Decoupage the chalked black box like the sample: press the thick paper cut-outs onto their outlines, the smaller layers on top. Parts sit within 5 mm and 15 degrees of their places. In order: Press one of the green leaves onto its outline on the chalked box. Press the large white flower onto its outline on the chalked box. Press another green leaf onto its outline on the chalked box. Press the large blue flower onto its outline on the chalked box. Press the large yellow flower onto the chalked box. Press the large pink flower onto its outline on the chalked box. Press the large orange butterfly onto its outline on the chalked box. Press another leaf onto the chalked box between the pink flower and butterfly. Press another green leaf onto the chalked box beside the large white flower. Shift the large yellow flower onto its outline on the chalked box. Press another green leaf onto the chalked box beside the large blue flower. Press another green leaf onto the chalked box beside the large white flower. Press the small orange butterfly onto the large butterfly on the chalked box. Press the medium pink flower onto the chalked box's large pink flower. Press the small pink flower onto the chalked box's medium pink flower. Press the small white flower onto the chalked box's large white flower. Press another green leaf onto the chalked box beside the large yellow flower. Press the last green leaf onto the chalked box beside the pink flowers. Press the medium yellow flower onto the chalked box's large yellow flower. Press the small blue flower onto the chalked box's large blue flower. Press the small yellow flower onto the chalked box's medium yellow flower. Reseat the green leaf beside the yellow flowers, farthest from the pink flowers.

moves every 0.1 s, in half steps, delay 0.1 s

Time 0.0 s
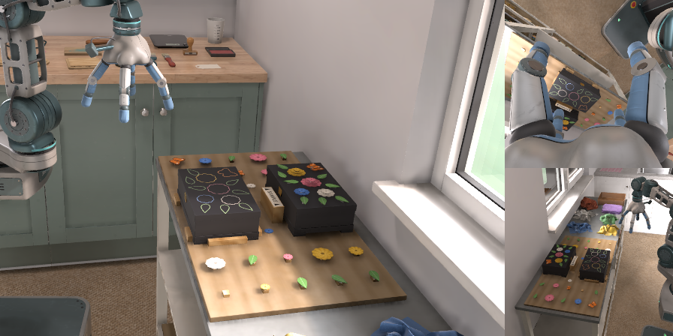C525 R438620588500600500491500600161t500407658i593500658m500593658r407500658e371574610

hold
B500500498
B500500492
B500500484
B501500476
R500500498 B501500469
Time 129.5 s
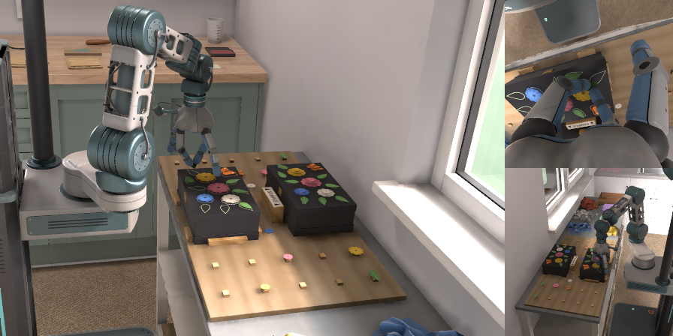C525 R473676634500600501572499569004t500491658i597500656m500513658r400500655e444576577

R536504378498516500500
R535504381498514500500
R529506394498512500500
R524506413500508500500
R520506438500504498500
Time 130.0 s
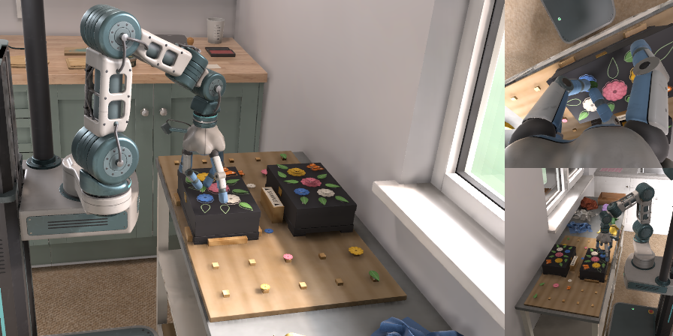C525 R482677602500600501581500559004t500491658i597500656m500513658r402500656e433575563

R513506459498502498500
R509506478
R504504489
R501502496
hold
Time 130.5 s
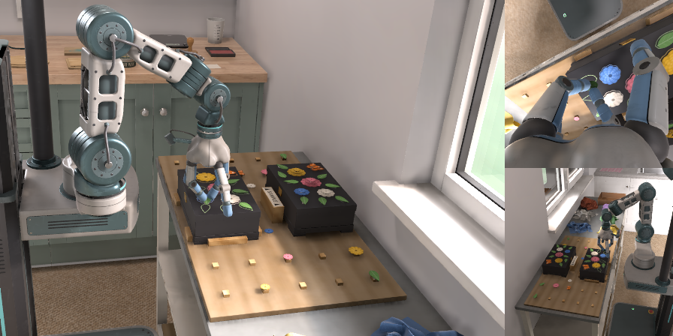C525 R485678591500600500582500557004t500491658i597500656m500513658r402500656e432575561

hold
R498510500500510500500
R496520501500518500500
R496524501
R498520500500504500500
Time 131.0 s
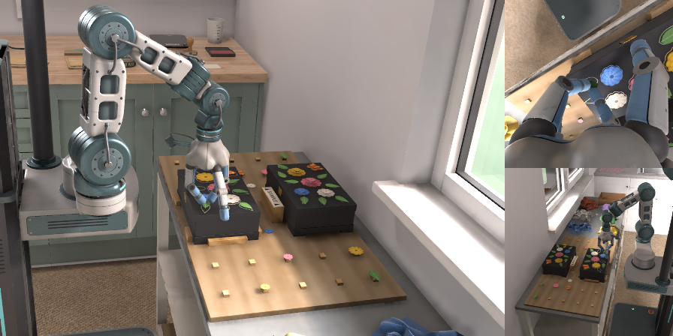C525 R485681591500600500586500550004t500491658i597500656m500513658r402500656e432575562

R500510500
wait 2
Rt500506497i501500500m500491496
Rt500505497i504500498m500493496r497500499
Rt500504498i507500497m500494497r494500497
Ri508500496m500495497r492500496
Rt500502499i511500494m500497498r490500494
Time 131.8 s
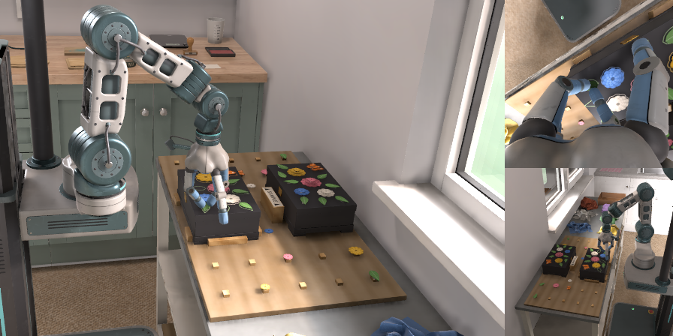C525 R484683591500600500587500550004t500490658i600500655m500513658r400500655e434575563

Rt500497499i514500491m500500499r486500491
Rt500494500i516500489m500502500r486500490
Rt500494500i514500489r487500491
Rt500494501i510500492m500503501r491500493
Rt500494500m500507501r493500494
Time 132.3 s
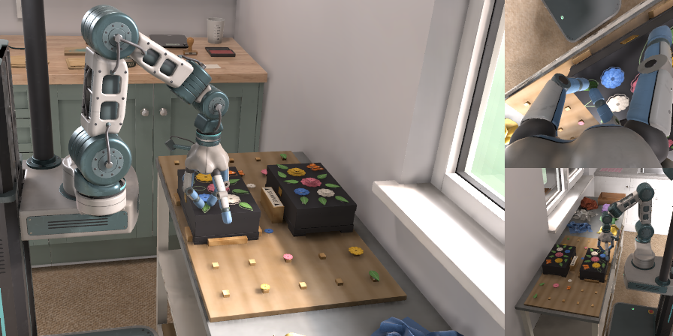C525 R484683591500600500587500550009t500486657i619500643m500514657r383500643e434575563

Rm500508501
Rm500509501r498500498
Rm500505500
Rt500496500m500504500
Rm500502500
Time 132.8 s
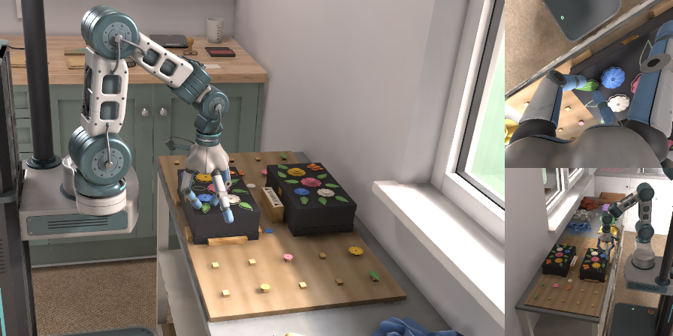C525 R484683591500600500587500550023t500480657i624500638m500522658r376500638e434575563

Rm500501500
hold
hold
R500494498
R497490496498500502500
R488488492
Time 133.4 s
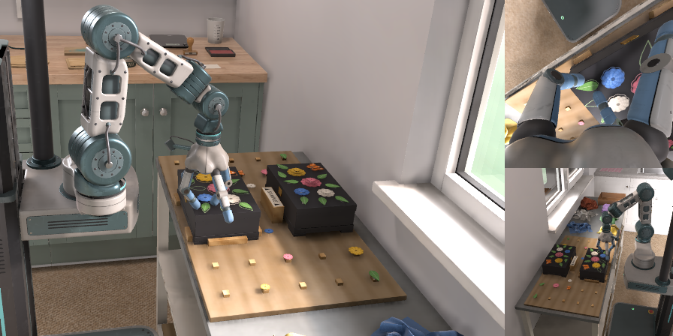C525 R484683591500600500587500550028t500476657i624500638m500524658r376500638e433575562

R482492487499500504500
R479498483499500504500
R484504489498500502500
R491510495498500502500
R496512499
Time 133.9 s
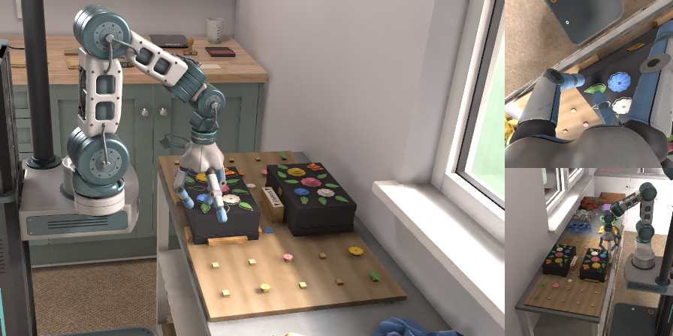C525 R480681588497600499587503550028t500476657i624500638m500524658r376500638e430575561

R500510500
hold
Rm500502501
hold
Rm500503502
hold
R498502498m500504502
R501490496
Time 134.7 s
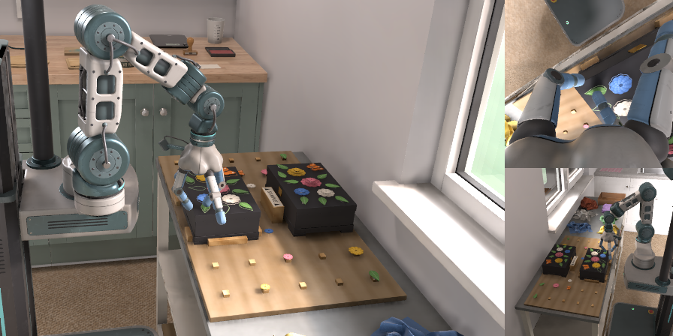C525 R480682588497600499587503550027t500476657i624500638m500522656r376500638e431575561

R513476494498498502500t500504500m500498501
R546474486501492504500t500503499i499500500m500495498r501500501
R579482475503484504500t500507497i497500503m500487495r506500505
R606492466503478506500t500501500i500500499m500496499r501500500
R617494462503472508500t500504499i497500503m500492497r503500503
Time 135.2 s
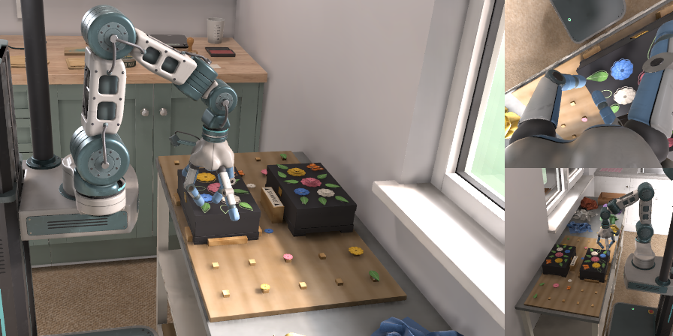C525 R489678585495600499583505555020t500480656i623500639m500519656r377500639e435575562

R623496459506466509500t500498501i501500499m500502501r497500498e609532508
R623500459508464509500t500504499i499500501m500494498r502500502e611542499
R621504457508464509500t500499500i502500498m500502501r498500498
R623510461508462509500t500504499i499500501m500495498r502500502
R623518461509462507500t500497502i502500498m500506503r497500497
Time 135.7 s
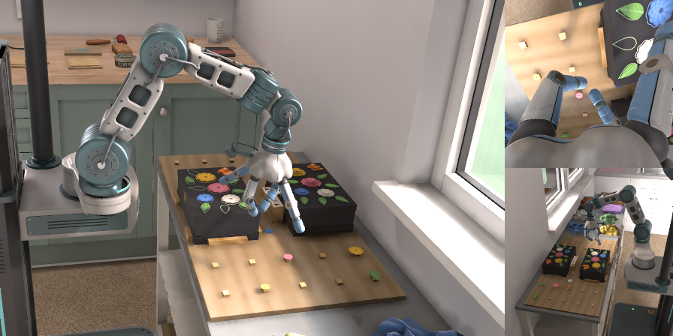C525 R520677574485599503563507578011t500483656i622500640m500513654r379500641e464584564

R621524461511462506500r498500498
R619532462509466507500
R616542464509470505500
R597550472507476503500
R573552477504484501500
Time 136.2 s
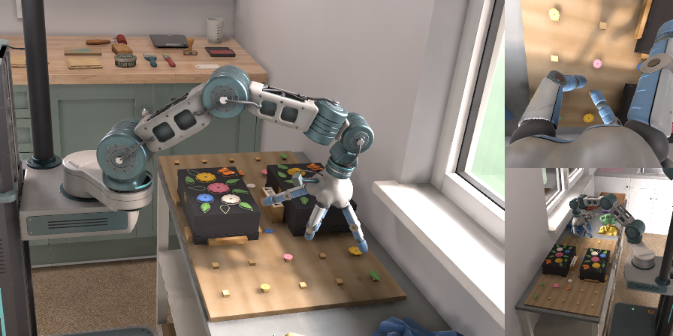C525 R552684563476597506534502594019t500481657i624500638m500519657r376500638e498605562

R545544488502490500500
R526536496
R512522498
R506512501
R502504502
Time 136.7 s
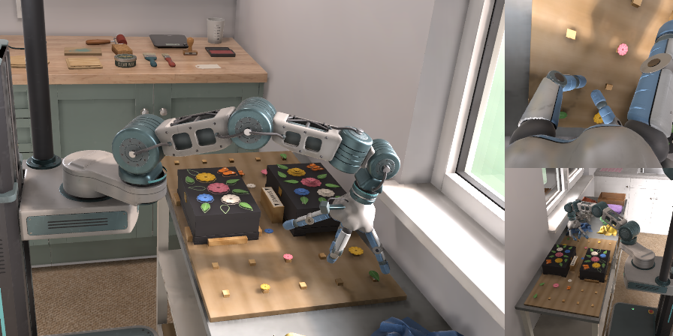C525 R563695560474596507526500597020t500480657i624500638m500519657r376500638e510620564

hold
hold
hold
R500510502
R500520500502498500500
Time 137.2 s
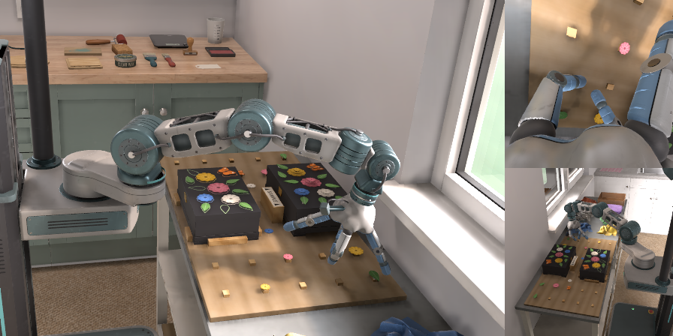C525 R563696560475597506526500597020t500480657i624500638m500519657r376500638e509620563

R500522498
R500518500500500500500
R495508505
R489498508
R485492507
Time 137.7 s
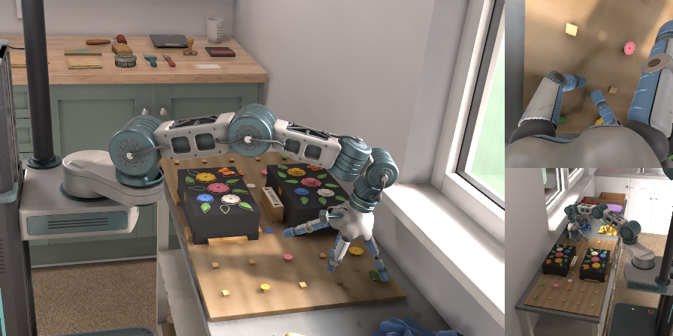C525 R563700560475597507525500597020t500480657i624500638m500519657r376500638e509623563

R483494507
R485498509
R485500509
R485500509
R485500509
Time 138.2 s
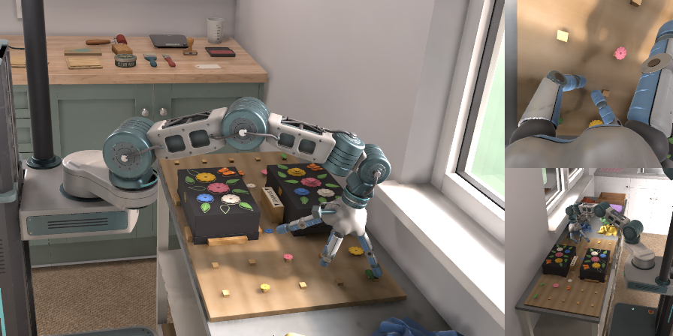C525 R559699562475597506525500597020t500480657i624500638m500519657r376500638e506619562

R485500509e487494496
R485502509e487496496
R485504507e491496497
R485508507
R491506506
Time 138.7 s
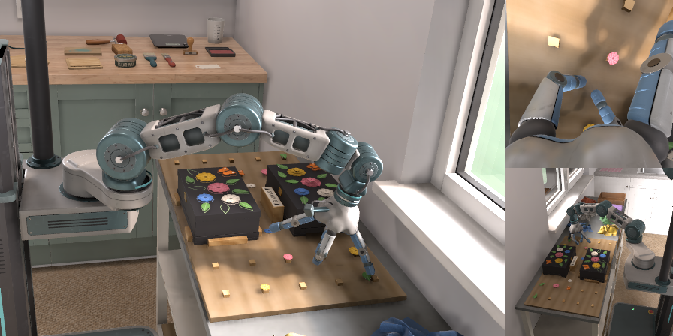C525 R555699564475597506525500597020t500480657i624500638m500519657r376500638e502617562

hold
Rr501500501
hold
hold
hold
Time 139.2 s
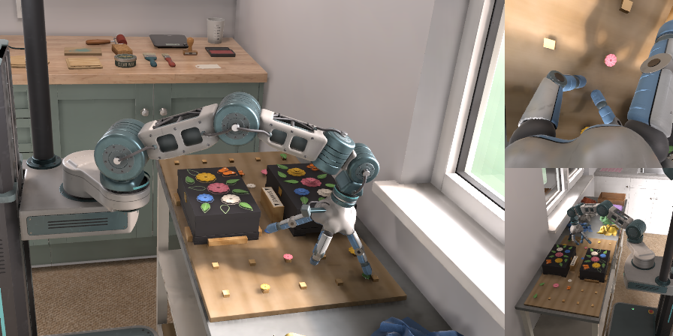C525 R554700565475597506525500597020t500480657i624500638m500519657r376500638e501616562

R511488496500502500500
R523478492497508496500t500497500m500504500
R541482491494522489500
R555490489493534483500m500503500
R560496486492542479500
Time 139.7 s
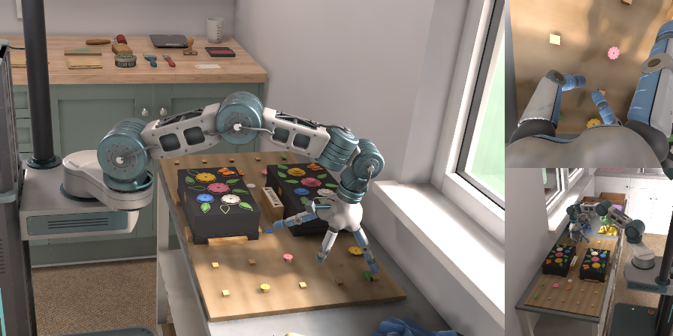C525 R559697564479598506532501595024t500478657i624500638m500521657r376500638e503616562

R558498484494544477500
R556494480496544476500
R555494479496540478500
R551496487498526486500
R539498502499512492500
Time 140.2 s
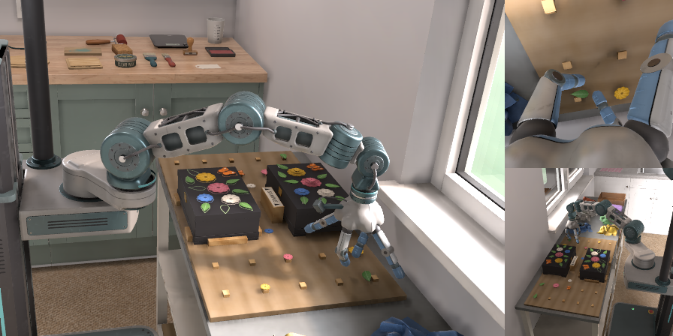C525 R575696559501600505566495575026t500478658i624500638m500523657r376500638e504616562

R525500504
R512500502
R506498501500500500500
hold
hold
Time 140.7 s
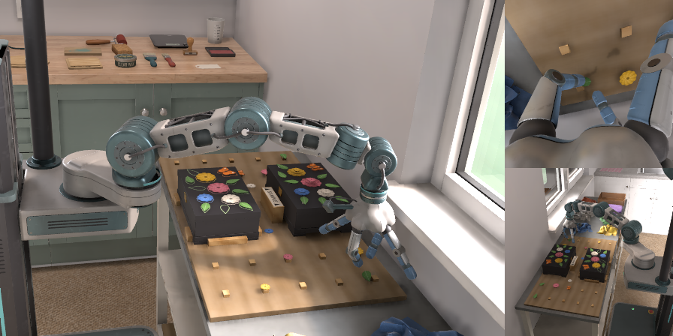C525 R581696559504600505570494571026t500478658i624500638m500523657r376500638e508619563

hold
R487502496506506487500
R474502492514514473500e429448451
R467496485519518468500
R472498489521516468500
